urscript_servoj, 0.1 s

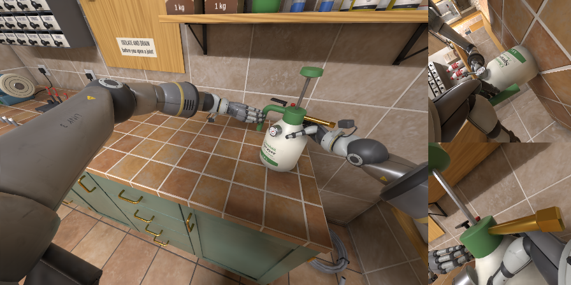R joints 72 50 -62 99 -123 17 -88, 710 -94 166, 21 94 -28, 98 -21 2, 81, tips 6 -16 100, 26 81 104, 3 94 100, -14 101 96, -29 100 76. L joints 109 30 -116 61 15 49 -8, 771 45 157, 74 -63 -25, 65 76 3, 81, tips 13 10 103, 18 -88 105, 3 -90 104, -11 -92 102, -23 -87 86. Torso joints 212. Camera 223 27 443, 73 24 -63, 32 -95 0
servoj([1.2634, 0.8658, -1.0795, 1.7274, -2.1514, 0.2960, -1.5383]) # right
rq_move(0) # right
set_thumb([0.006, -0.016, 0.100]) # right
set_index([0.026, 0.081, 0.104]) # right
set_middle([0.003, 0.094, 0.100]) # right
set_ring([-0.014, 0.101, 0.096]) # right
set_little([-0.029, 0.100, 0.076]) # right
servoj([1.9087, 0.5173, -2.0220, 1.0579, 0.2607, 0.8549, -0.1355]) # left
rq_move(0) # left
set_thumb([0.013, 0.010, 0.103]) # left
set_index([0.018, -0.088, 0.105]) # left
set_middle([0.003, -0.090, 0.104]) # left
set_ring([-0.011, -0.092, 0.102]) # left
set_little([-0.023, -0.087, 0.086]) # left
set_torso([0.212])

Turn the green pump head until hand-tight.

servoj([1.2607, 0.8604, -1.0885, 1.7196, -2.1429, 0.2935, -1.5407]) # right
rq_move(16) # right
set_thumb([0.002, 0.016, 0.106]) # right
set_index([0.023, 0.067, 0.104]) # right
set_middle([0.003, 0.083, 0.102]) # right
set_ring([-0.015, 0.086, 0.100]) # right
set_little([-0.030, 0.099, 0.077]) # right
servoj([1.8835, 0.4280, -2.0185, 0.8808, 0.2503, 0.9702, -0.1063]) # left
set_index([0.017, -0.090, 0.104]) # left
set_middle([0.003, -0.090, 0.106]) # left
set_ring([-0.011, -0.090, 0.102]) # left
set_little([-0.023, -0.088, 0.085]) # left
